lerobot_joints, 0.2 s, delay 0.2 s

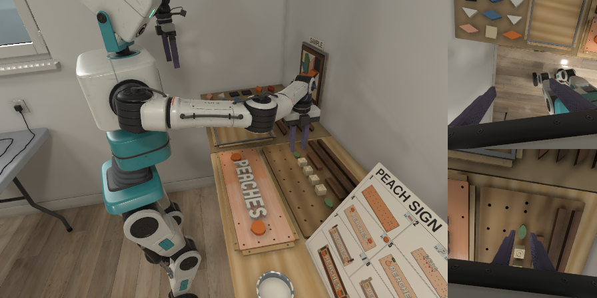R joints 81 24 -86 57 -98 86 -41, 601 -206 47, 0 0 -100, 96 -28 0, 34. L joints 141 77 -101 122 -58 115 -128, 290 340 321, 0 0 -100, 0 -100 0, 128. Torso joints 381. Base. Camera 26 -865 635, 30 77 -56, 91 -42 -8
{"right_j1.pos": 80.9, "right_j2.pos": 24.0, "right_j3.pos": -85.6, "right_j4.pos": 56.7, "right_j5.pos": -97.5, "right_j6.pos": 86.0, "right_j7.pos": -40.9, "right_grip.pos": 27, "left_j1.pos": 140.6, "left_j2.pos": 76.6, "left_j3.pos": -100.9, "left_j4.pos": 121.9, "left_j5.pos": -58.0, "left_j6.pos": 115.5, "left_j7.pos": -128.5, "left_grip.pos": 100, "t1.pos": 380.8, "forward.pos": 0.0, "left.pos": 0.0, "turn_left.pos": 0.0}

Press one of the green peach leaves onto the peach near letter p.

{"right_j1.pos": 78.8, "right_j2.pos": 23.2, "right_j3.pos": -86.2, "right_j4.pos": 55.1, "right_j5.pos": -98.3, "right_j6.pos": 83.6, "right_j7.pos": -41.4, "right_grip.pos": 27, "left_j1.pos": 140.6, "left_j2.pos": 76.6, "left_j3.pos": -100.9, "left_j4.pos": 121.9, "left_j5.pos": -58.0, "left_j6.pos": 115.5, "left_j7.pos": -128.4, "left_grip.pos": 100, "t1.pos": 380.8, "forward.pos": 0.0, "left.pos": 0.0, "turn_left.pos": 0.0}
